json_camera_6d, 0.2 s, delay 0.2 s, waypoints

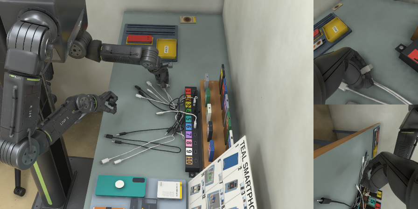R -153 18 1453, 74 46 49, -3 -71 71, 0, tips 14 33 90, 16 42 91, 5 37 57, -8 35 50, -18 33 46. L 41 -82 1639, 21 87 45, -23 49 -84, 12, tips 14 -22 90, 14 -57 92, 5 -37 62, -8 -34 55, -18 -33 50. Base. Camera 1109, 0 -71 -71
{"right": {"position": [-0.153, 0.018, 1.453], "rotation": [-0.669, 0.541, 0.510, -0.033, -0.708, 0.706], "gripper": 0.000, "thumb": [0.014, 0.033, 0.090], "index": [0.016, 0.042, 0.091], "middle": [0.005, 0.037, 0.057], "ring": [-0.008, 0.035, 0.050], "little": [-0.018, 0.033, 0.046]}, "left": {"position": [0.041, -0.082, 1.639], "rotation": [0.951, -0.072, -0.302, -0.231, 0.486, -0.843], "gripper": 0.012, "thumb": [0.014, -0.022, 0.090], "index": [0.014, -0.057, 0.092], "middle": [0.005, -0.037, 0.062], "ring": [-0.008, -0.034, 0.055], "little": [-0.018, -0.033, 0.050]}, "base": [0.000, 0.000, 0.000]}

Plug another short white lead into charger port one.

{"right": {"position": [-0.153, 0.018, 1.453], "rotation": [-0.666, 0.541, 0.513, -0.030, -0.706, 0.707], "gripper": 0.000, "thumb": [0.014, 0.034, 0.089], "index": [0.017, 0.040, 0.090], "middle": [0.005, 0.037, 0.055], "ring": [-0.008, 0.035, 0.050], "little": [-0.018, 0.034, 0.045]}, "left": {"position": [0.041, -0.077, 1.643], "rotation": [0.950, -0.071, -0.303, -0.232, 0.486, -0.843], "gripper": 0.006, "thumb": [0.015, -0.026, 0.091], "index": [0.015, -0.052, 0.092], "middle": [0.005, -0.037, 0.062], "ring": [-0.008, -0.034, 0.055], "little": [-0.018, -0.033, 0.050]}, "base": [0.000, 0.001, 0.000]}
